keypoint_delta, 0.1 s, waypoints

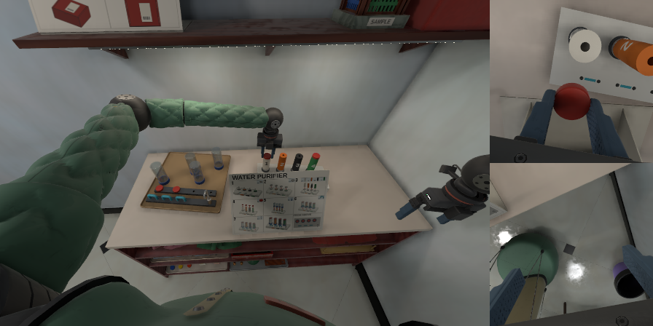R 536 503 235, 0 100 0, 99 0 -12, 110. L 109 606 608, -1 100 -1, 99 0 -10, 36. Base. Head 7 47. Camera 819, 0 74 68, 100 0 0

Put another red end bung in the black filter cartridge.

R500500500499500500499500500 L553493512491499499513500502 B500500500 E501497
